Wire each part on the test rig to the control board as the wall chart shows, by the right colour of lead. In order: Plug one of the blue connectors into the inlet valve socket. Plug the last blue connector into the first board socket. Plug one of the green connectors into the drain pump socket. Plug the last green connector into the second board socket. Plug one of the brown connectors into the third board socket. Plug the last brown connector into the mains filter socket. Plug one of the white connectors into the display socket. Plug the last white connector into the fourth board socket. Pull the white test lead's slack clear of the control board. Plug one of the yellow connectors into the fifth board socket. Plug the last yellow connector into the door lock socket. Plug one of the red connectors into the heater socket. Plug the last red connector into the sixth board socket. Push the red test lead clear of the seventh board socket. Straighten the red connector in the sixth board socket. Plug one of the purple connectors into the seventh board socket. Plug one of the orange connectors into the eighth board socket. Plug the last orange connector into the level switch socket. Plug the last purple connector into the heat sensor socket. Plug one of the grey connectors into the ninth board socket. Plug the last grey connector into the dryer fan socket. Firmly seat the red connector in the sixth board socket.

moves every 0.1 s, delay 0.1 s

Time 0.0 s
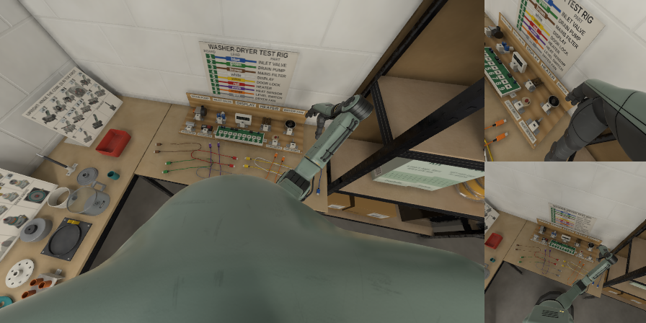C562 R586657385500600500487500599115t519487648i527625649m505626650r484626645e543637299 E493563

hold
Rm500498500
Ri497500500m500477498r500488501
Ri495500500m501448482r500451492
Ri493500499m502437455r502431465
Rm502456451r503443438
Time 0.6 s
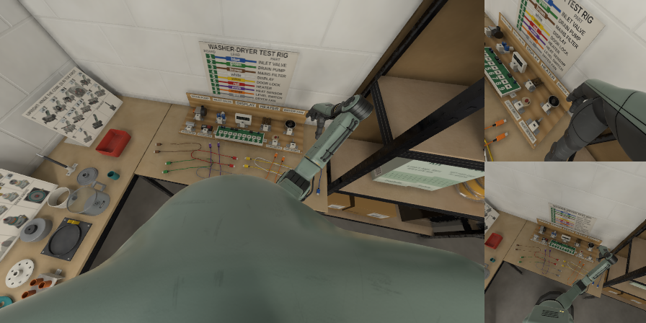C562 R586657385500600500487500599091t519487648i522623649m506571628r483574634e543637299 E493563

Rm502482466r504475446
Rr501495472
Rm500498492
Rm500500495
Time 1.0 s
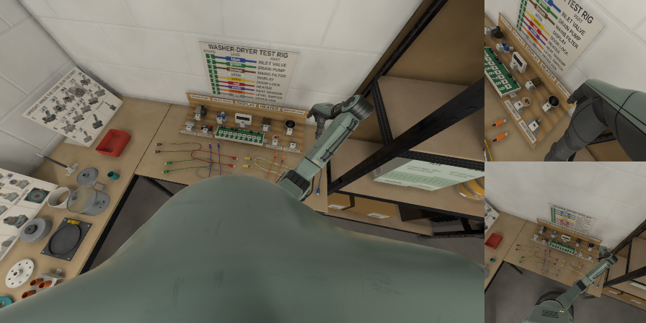C562 R586657385500600500487500599081t520487647i520621650m508552593r487548581e543637299 E493563

R498491500m500500496
R495478499
R485467499500502502500
R472461498500506506500
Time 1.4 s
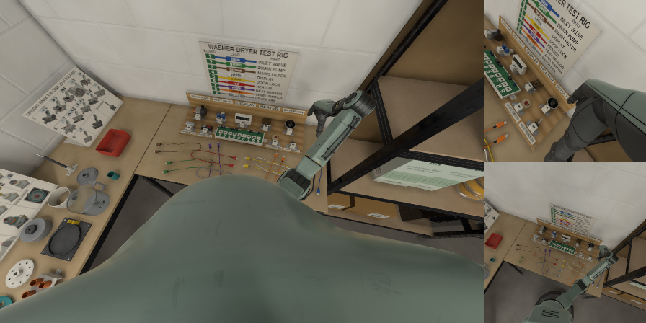C562 R583649385499600500488500599081t520487647i520621650m508552590r487548580e543636300 E493563

R460463496500510509500
R450470495499514512500i500501500
R446478495499515514500t500503501i500497500
R444484494500516515500t500507501i500493500
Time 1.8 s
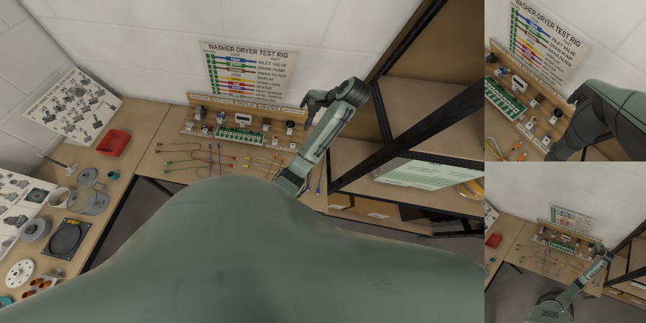C562 R562635383483599502508499600080t520488648i520620650m508552589r487548580e537639301 E493563

R442489494500516516500t500510501i500491500
R441492494499516516500t500511500i500491500
R441494494499516516500t500510500i500491500
R441496493499516516500t500510500i500490500
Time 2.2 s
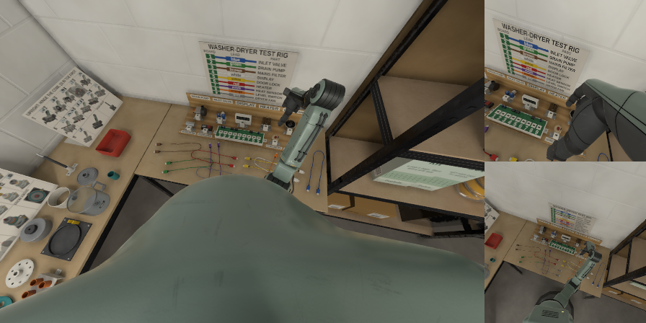C562 R536631380463592509532503595060t520501649i520607650m508552589r487548580e525645298 E493563

R441497493500516516500t500510500i500489500
R441498493500516516500t500511500i500489500
R441500493500516516500t500511500i500489500
R441500493500517516500t500510500i500490500
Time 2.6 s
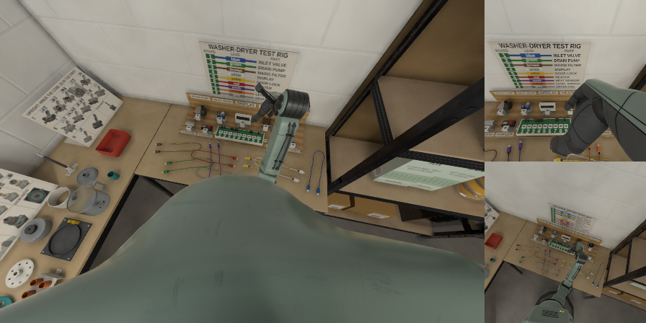C562 R509629378446581521553513584040t520514649i520593650m508552589r487548580e511652291 E493563

R441501493499517516500t500510500i500490500
R442502493499516516500t500510500i501490500
R446502493500516515500t500510500i500495500
R452502493500516514500t500501500i500499500
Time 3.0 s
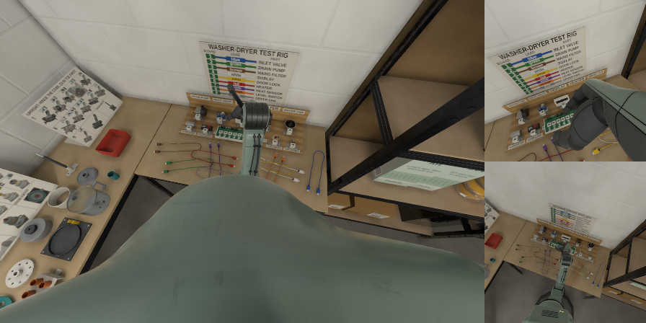C562 R483629375436568537568528567021t520527649i521582650m508552589r487548580e499657283 E493563

R462501495500512512500t501507498i501490498m500500499r500500498
R473501497500508508500t500501500i500498500m500500501r500500499
R485501498500504505500t500504500m500500501
R494500500t499499501i499502501r500500501
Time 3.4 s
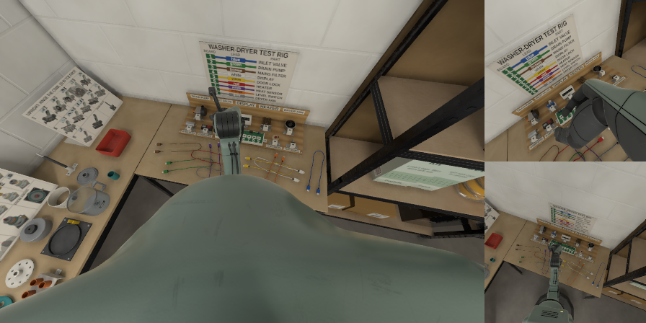C562 R471630374434559546573537557016t520530648i521579650m508552590r487548579e494658278 E493563

R499500500500500501500t500512498i501488497m500500498r500500499
Rt500501500i499500500m500500499r500500501
Rt500499500i500504500m500500501
Rt500496501i499507501m500500501r500500501 B500500501
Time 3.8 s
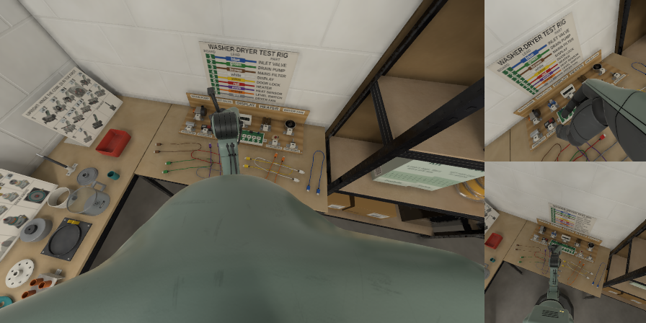C562 R470630374433559546573538557012t520534648i521577650m508552589r487548580e493658278 E493563

B500500505
B500500511
B500500517
B500500523
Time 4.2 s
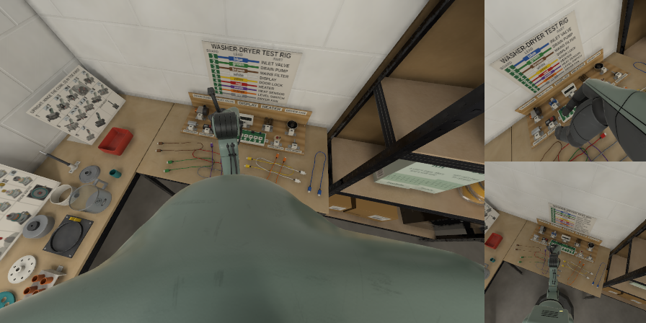C562 R470630374433558546573538557014t520532649i521579650m508552590r487548580e493658278 E493563

B500500528
R499500500 B500500533
B501500538
B501500543
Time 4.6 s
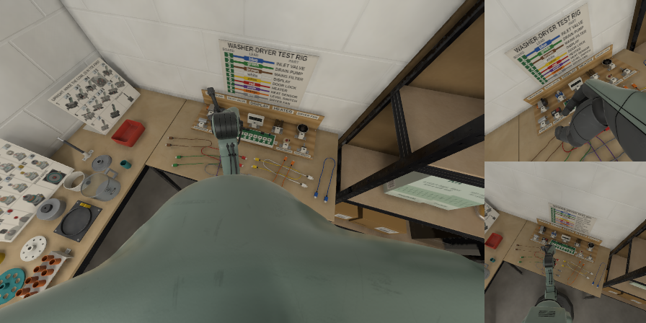C562 R470630374433559546573538557014t520532649i521579650m508552590r487548580e493658278 E493563

B500500547
R499500500 B500500551
B500500555
B500500558
